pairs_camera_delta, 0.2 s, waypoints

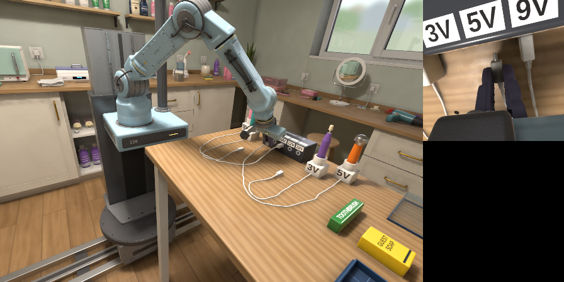R 222 0 803, 27 73 62, 57 40 -72, 11. Base. Camera 366, 8 -90 -42

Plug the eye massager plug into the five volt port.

position x=+7 y=-2 z=+4 rotation rx=-0.5 ry=-0.5 rz=-0.2 grip=-11 | base forward=+0 left=+0 turn_left=+0.0
